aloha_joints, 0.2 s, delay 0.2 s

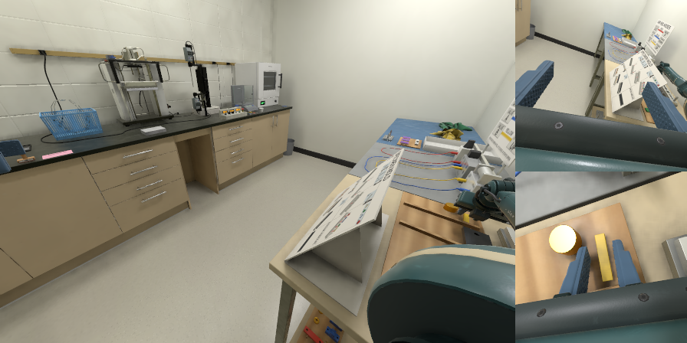R joints -30 71 52 39 -124 51 14, 170 -929 32, 17 -60 -78, -96 -26 -1, 29. L joints 46 30 5 122 -83 79 -1, 412 140 386, 34 -94 -7, -93 -35 13, 110. Torso joints 361. Base. Camera 110 -42 466, 78 -40 -49, -46 -89 0
[0.810, 0.517, 0.093, 2.133, -1.443, 1.380, -0.013, 1.00, -0.524, 1.238, 0.906, 0.681, -2.173, 0.897, 0.248, 0.26, 0.361, 0.000, 0.000, 0.000]

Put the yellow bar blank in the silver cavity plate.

[0.809, 0.516, 0.093, 2.133, -1.443, 1.380, -0.013, 1.00, -0.502, 1.235, 0.871, 0.665, -2.162, 0.877, 0.244, 0.26, 0.361, 0.000, 0.000, 0.000]
